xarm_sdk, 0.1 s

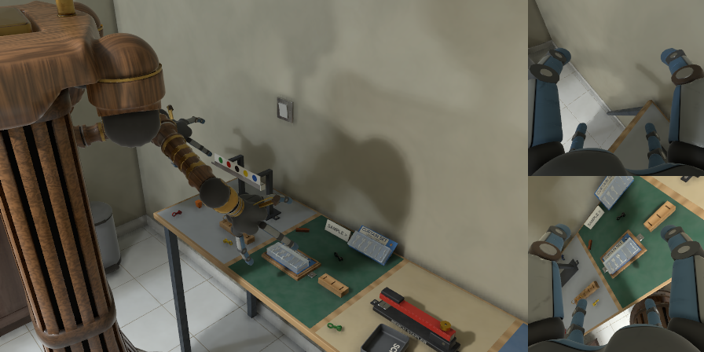R 468 -155 187, 66 13 -74, -73 -15 -67, 195, tips 0 -110 179, 109 0 179, 0 110 179, -110 0 179. L 520 607 175, 57 48 -67, 69 16 70, 195, tips 0 109 179, 110 0 178, 0 -110 179, -110 0 179. Base. Camera -164 -1242 1059, 43 76 -48, 86 -50 -2
right.set_servo_cartesian([467.6, -155.1, 186.7, -138.0, -0.2, -78.7])
right.set_gripper_position(850)
right.move_thumb(0.0, -110.2, 178.9)
right.move_index(109.1, 0.4, 179.2)
right.move_middle(-0.1, 109.6, 179.3)
right.move_ring(-109.7, 0.4, 179.1)
left.set_servo_cartesian([519.6, 607.4, 175.3, 133.5, -13.5, 117.3])
left.set_gripper_position(850)
left.move_thumb(0.0, 109.4, 178.7)
left.move_index(109.9, 0.3, 178.3)
left.move_middle(0.0, -109.7, 178.7)
left.move_ring(-109.7, -0.1, 178.9)
base.move(0.0, 0.0, 0.0)

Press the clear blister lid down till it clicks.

finish()
